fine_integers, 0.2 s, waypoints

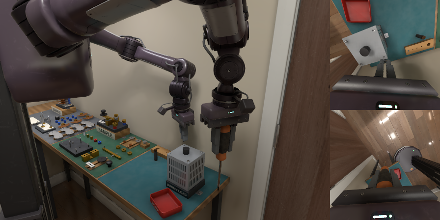R 431 -251 333, 0 0 -100, -100 -1 0, 29. L 474 88 192, 11 1 -99, -7 100 1, 7. Base. Camera 116 -721 647, 30 88 -36, 94 -33 -1
43138,-25075,33346,-22340,22053,60,2884,47421,8838,19247,-1099,30324,155,731,0,0,0

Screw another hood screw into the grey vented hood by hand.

43128,-25043,33391,-22346,22057,48,27,47406,8392,18275,-1043,30334,85,0,-1,1,-1
